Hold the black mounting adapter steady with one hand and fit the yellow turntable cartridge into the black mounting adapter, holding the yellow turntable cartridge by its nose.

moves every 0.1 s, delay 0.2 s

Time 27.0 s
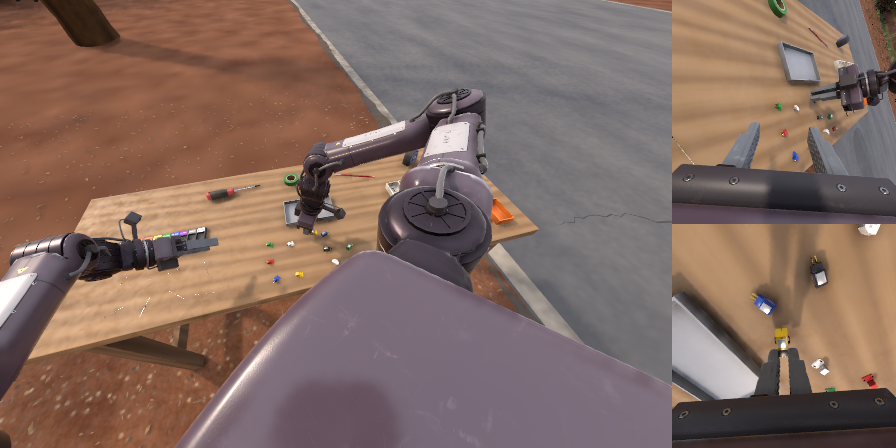C553 R478654356480598506476501403009e558552344 L418630327566555552571432482055e415565227

R501503498
hold
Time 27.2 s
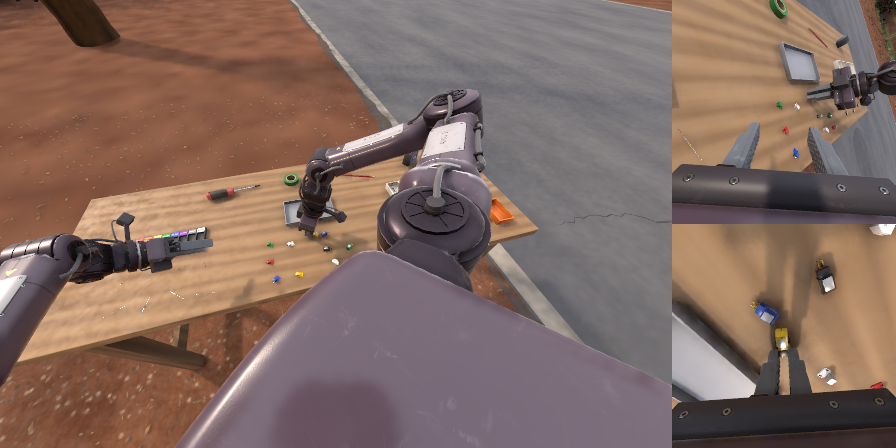C553 R478659357480598506474501404009e557553344 L415629326566555552571432482055e414565226

hold
R501500499500500500513
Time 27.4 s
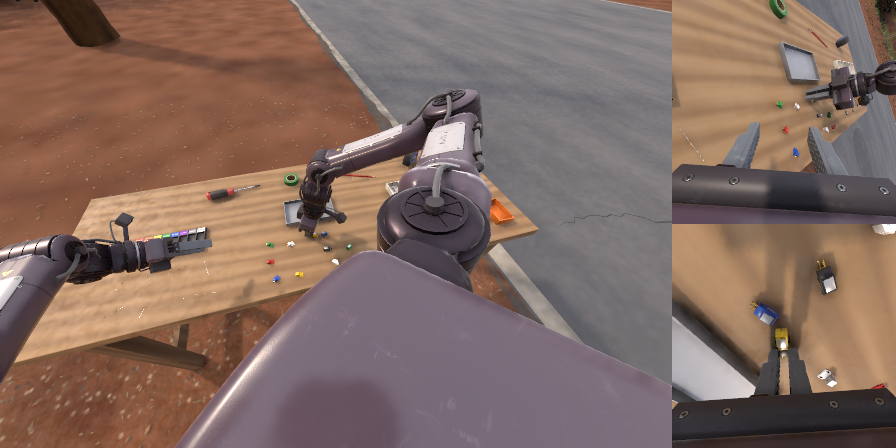C553 R478659356480598506474501403009e557553344 L415629326566554552571432482055e413564226

L501499498
hold
hold
